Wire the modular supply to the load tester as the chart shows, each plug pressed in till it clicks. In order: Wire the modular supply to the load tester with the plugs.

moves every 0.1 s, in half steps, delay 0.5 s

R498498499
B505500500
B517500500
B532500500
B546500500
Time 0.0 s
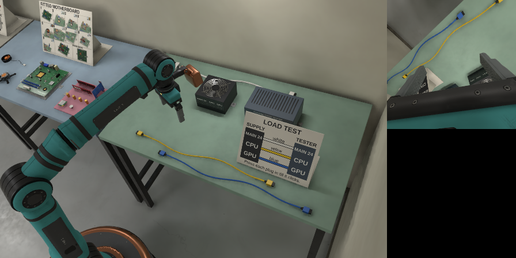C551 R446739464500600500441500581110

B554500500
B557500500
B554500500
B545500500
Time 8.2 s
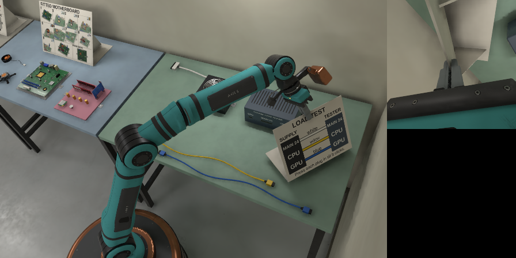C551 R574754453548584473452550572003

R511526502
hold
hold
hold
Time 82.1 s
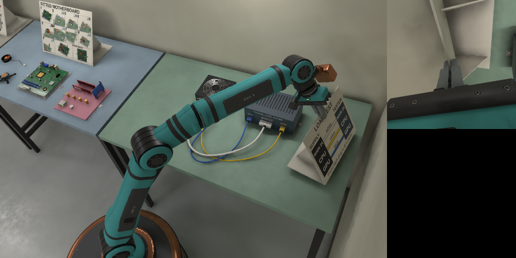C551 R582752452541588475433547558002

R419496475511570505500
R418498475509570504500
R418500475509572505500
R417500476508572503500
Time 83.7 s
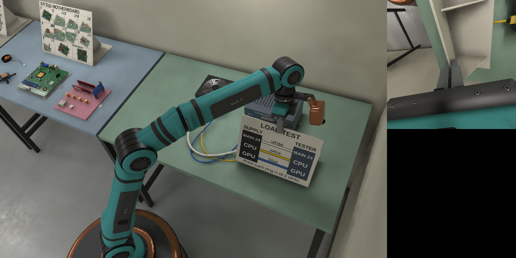C551 R542754440489595471544531584002

hold
hold
hold
R498498501
hold
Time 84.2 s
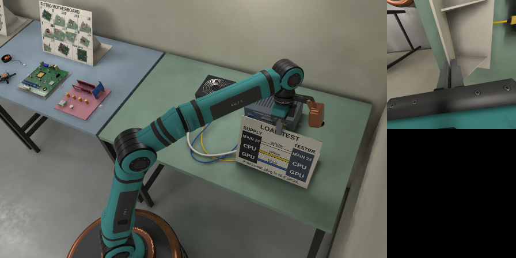C551 R542755440489595471544531584002

hold
R499476507500500500540
R500452513502500499540
R498434517502496499540
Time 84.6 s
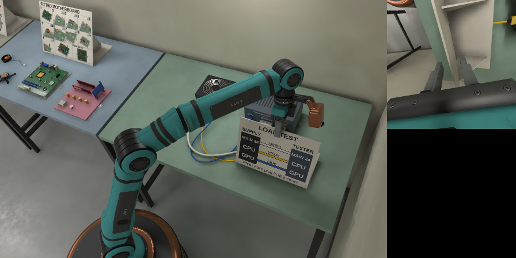C551 R542755440489595471544531584034

R489430517504488498520
R467438510507476496500
R441448503513462496500
R419454495520450495500
R408456491526442496500
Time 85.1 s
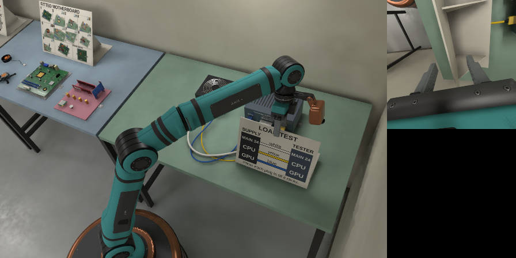C551 R542750441489595472544530585078

R405454491531440499500
R409454493531440502500
R419458496529446503500
R432464497524454503500
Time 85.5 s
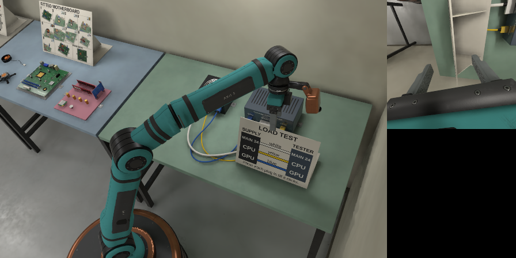C551 R535741442496597476528524593079

R446468498518468503500
R458472499510480503500
R472478500
hold
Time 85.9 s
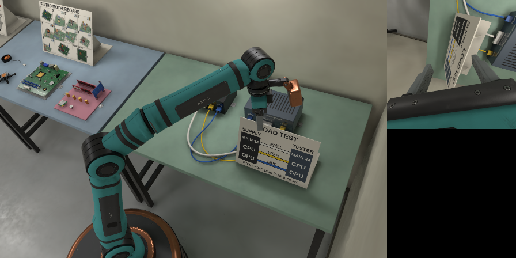C551 R521734441501600492496508600079

hold
hold
hold
hold
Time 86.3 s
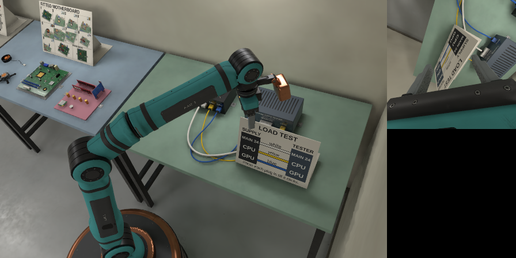C551 R513730441500600499481501598079

hold
R496498499
hold
hold
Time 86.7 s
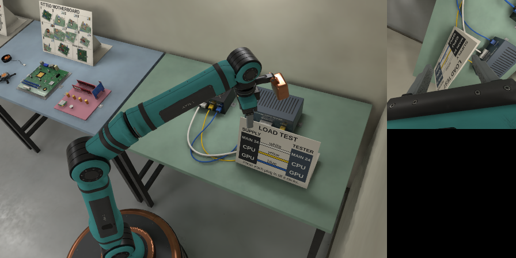C551 R513729441500600499480500598079

hold
hold
hold
hold
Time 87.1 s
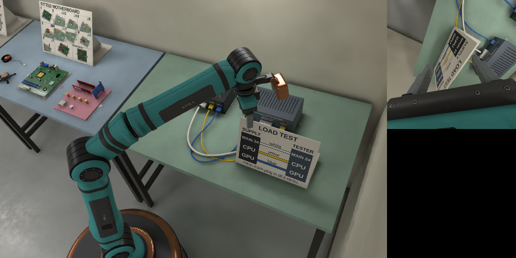C551 R513729441500600499480500598079

done
